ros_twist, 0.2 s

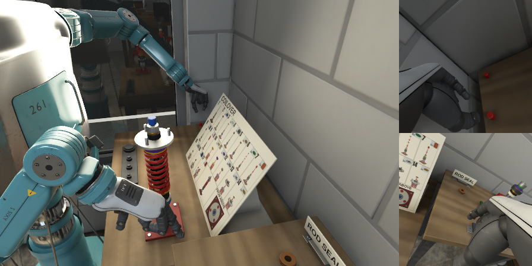R 439 -220 920, 0 14 -99, 100 -4 0, 72, tips 15 -12 123, 16 105 124, 6 44 74. L 440 588 788, 4 -4 -100, -74 -67 0, 16, tips 15 -25 124, 15 -69 125, 6 -44 74. Base. Camera 573 -535 1329, -10 85 -51, 99 12 0

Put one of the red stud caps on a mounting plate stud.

right_twist: {linear: {x: 0.000, y: 0.000, z: 0.000}, angular: {x: 0.00, y: 0.00, z: 0.00}}
right_gripper: {position: 0.072}
right_thumb: {thumb_x: 0.000, thumb_y: 0.000, thumb_z: 0.000}
right_index: {index_x: 0.000, index_y: 0.000, index_z: 0.000}
right_middle: {middle_x: 0.000, middle_y: 0.000, middle_z: 0.000}
left_twist: {linear: {x: -0.024, y: 0.005, z: -0.020}, angular: {x: 0.00, y: 0.00, z: 0.02}}
left_gripper: {position: 0.016}
left_thumb: {thumb_x: 0.000, thumb_y: 0.000, thumb_z: 0.000}
left_index: {index_x: 0.000, index_y: 0.000, index_z: 0.000}
left_middle: {middle_x: 0.000, middle_y: 0.000, middle_z: 0.000}
cmd_vel: {linear: {x: 0.000, y: 0.000}, angular: {z: 0.00}}
